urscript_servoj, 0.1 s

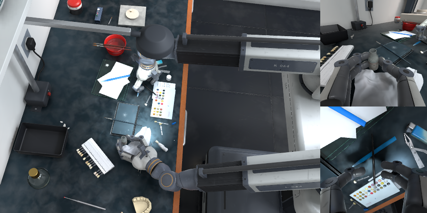R joints 5 79 185 0 -79 123, 643 -219 20, 0 1 -100, -62 -79 -1, 31, tips 0 -25 129, 12 22 131, -12 22 131. L joints 2 59 125 99 -41 -30, 695 33 28, 72 -62 -30, -66 -75 -4, 17, tips 0 17 145, 12 -17 146, -12 -17 146. Torso joints 652. Camera 587 491 1180, -1 -47 -88, -99 -9 6
servoj([0.0843, 1.3773, 0.185, 0.0064, -1.3748, 2.1530]) # right
rq_move(193) # right
set_thumb([0.000, -0.025, 0.129]) # right
set_index([0.012, 0.022, 0.131]) # right
set_middle([-0.012, 0.022, 0.131]) # right
servoj([0.0317, 1.0316, 0.125, 1.7344, -0.7113, -0.5248]) # left
rq_move(222) # left
set_thumb([0.000, 0.017, 0.145]) # left
set_index([0.012, -0.017, 0.146]) # left
set_middle([-0.012, -0.017, 0.146]) # left
set_torso([0.652])

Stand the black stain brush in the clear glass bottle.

servoj([0.0840, 1.3684, 0.186, 0.0063, -1.3662, 2.1530]) # right
rq_move(213) # right
set_thumb([0.000, -0.019, 0.129]) # right
set_index([0.012, 0.017, 0.131]) # right
set_middle([-0.012, 0.018, 0.131]) # right
rq_move(253) # left
set_thumb([0.000, -0.007, 0.133]) # left
set_index([0.012, 0.002, 0.139]) # left
set_middle([-0.012, 0.001, 0.139]) # left
